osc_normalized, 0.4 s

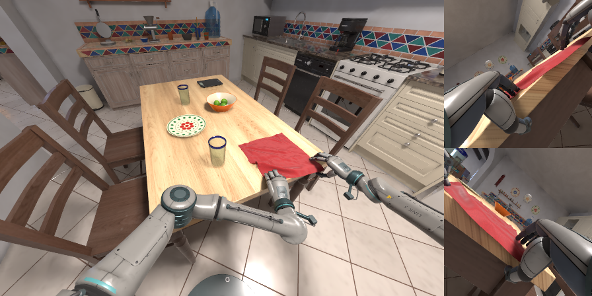R 571 -466 -9, 59 28 -76, 69 32 65, 60, tips 15 10 122, 21 85 123, 4 85 123, -13 85 119, -28 86 105. L 484 -245 -12, 64 -5 -76, -76 5 -65, 60, tips 15 -10 122, 21 -85 123, 4 -85 123, -13 -85 119, -28 -86 105. Camera 133 -3 540, 73 -3 -69, -4 -100 0

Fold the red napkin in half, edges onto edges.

[-0.036, -0.015, 0.104, 0.000, 0.000, 0.000, -0.04, 0.003, 0.022, 0.000, 0.000, -0.037, 0.000, 0.000, -0.044, 0.000, 0.000, -0.026, 0.000, 0.000, -0.025, 0.005, -0.039, -0.001, 0.107, 0.000, 0.000, 0.000, -0.07, 0.000, -0.015, 0.000, 0.000, 0.009, 0.000, 0.000, 0.031, 0.000, 0.000, 0.032, 0.000, 0.000, 0.026, 0.006]
